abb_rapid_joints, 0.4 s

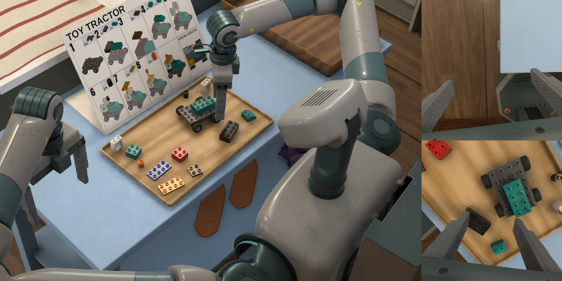R joints 110 57 -110 120 -83 82 20, 516 -311 90, 1 0 -100, 64 -76 0, 73. L joints 111 49 -87 113 -69 102 -113, 518 251 248, 0 0 -100, 0 -100 0, 128. Torso joints 579. Camera -216 749 1358, 39 -55 -74, -79 -61 3
T_ROB_R: MoveAbsJ [109.8,57.4,-109.8,119.7,-82.7,82.1,20.0], vmax, fine, tool0;
T_ROB_R: g_MoveTo 73.5;
T_ROB_L: MoveAbsJ [111.2,48.6,-86.7,112.7,-69.4,101.9,-113.3], vmax, fine, tool0;
T_ROB_L: g_MoveTo 128.0;
Set_torso [579.4];

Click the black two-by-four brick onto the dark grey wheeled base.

T_ROB_R: MoveAbsJ [108.1,59.6,-111.1,126.5,-85.8,80.0,42.5], vmax, fine, tool0;
T_ROB_L: MoveAbsJ [111.1,48.6,-86.8,112.7,-69.5,101.9,-113.3], vmax, fine, tool0;
